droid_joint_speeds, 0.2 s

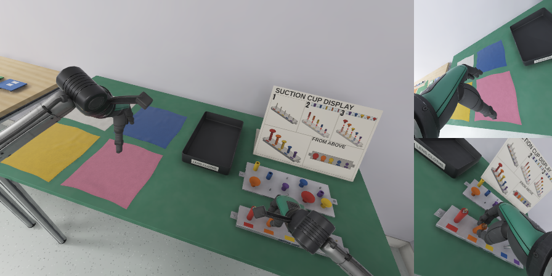R joints 24 58 -25 131 27 -87 64, 464 -257 57, 6 0 -100, 95 -32 6, 8, tips 15 35 124, 24 58 125, 6 59 125, -10 43 56, -22 42 51. L joints 90 43 -64 90 59 -84 42, 623 192 228, 0 0 -100, -100 -1 0, 96, tips 15 12 123, 21 -106 124, 4 -106 125, -13 -107 122, -28 -104 102. Torso joints 242. Base. Camera 191 21 619, 74 -11 -67, -4 -99 11

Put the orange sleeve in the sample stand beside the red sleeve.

[0.00, 0.00, 0.00, 0.00, 0.00, 0.00, 0.00, 0.91, -0.015, -0.071, 0.021, 0.008, 0.045, 0.013, 0.000, 0.038, 0.013, 0.000, 0.000, 0.000, 0.000, 0.000, 0.000, 0.00, 0.00, 0.00, 0.00, 0.00, 0.00, 0.00, 0.00, 0.000, 0.000, 0.000, 0.000, 0.000, 0.000, 0.000, 0.000, 0.000, 0.000, 0.000, 0.000, 0.000, 0.000, 0.000, 0.000, 0.000, 0.000, 0.00]
